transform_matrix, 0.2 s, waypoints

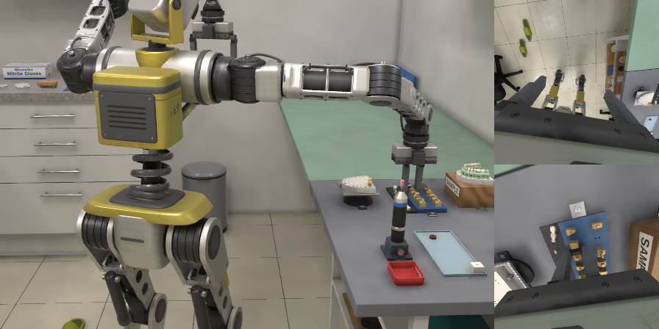R 353 -594 28, 0 1 -100, 33 -94 -1, 22. L 404 -3 334, 0 0 -100, 0 -100 0, 110. Base. Camera -1240 -626 612, 90 29 -32, 30 -95 0
right matrix: 0.945 0.328 -0.003 0.353 0.328 -0.945 0.005 -0.594 -0.001 -0.006 -1.000 0.028; gripper: 0.022
left matrix: 1.000 0.001 0.002 0.404 0.001 -1.000 -0.001 -0.003 0.002 0.001 -1.000 0.334; gripper: 0.110
base: 0.000 0.000 0.000

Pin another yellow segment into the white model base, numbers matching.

right gripper: 0.016
left matrix: 1.000 0.001 0.002 0.403 0.001 -1.000 -0.001 -0.002 0.002 0.001 -1.000 0.334
base: 0.001 0.000 0.001
